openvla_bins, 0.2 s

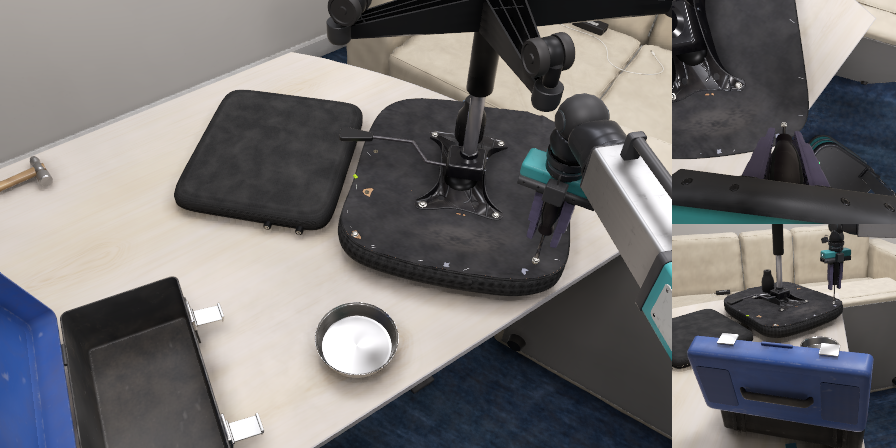R 372 18 1176, 3 65 76, 86 37 -36, 32. Camera 1070, -3 -65 -76

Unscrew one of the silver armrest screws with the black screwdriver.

128 128 128 126 85 77 0
